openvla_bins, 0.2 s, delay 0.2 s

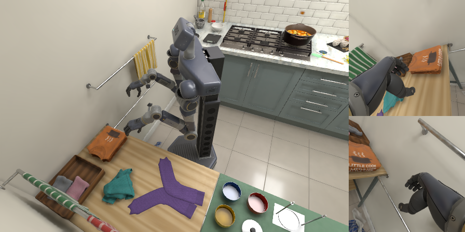R -322 -164 1395, -25 67 70, -96 -6 -28, 52, tips 15 13 124, 21 81 125, 4 81 125, -13 81 122, -27 83 110. L -270 101 1156, -25 67 69, 96 7 28, 52, tips 15 -13 125, 21 -80 125, 4 -80 125, -13 -80 122, -27 -83 109. Base. Camera 1899, -6 -66 -75

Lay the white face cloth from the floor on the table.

128 128 128 128 128 128 139 128 128 128 128 128 128 128 128 128 128 128 128 128 128 128 128 128 128 128 128 128 139 128 128 128 128 128 128 128 128 128 128 128 128 128 128 128 129 127 105
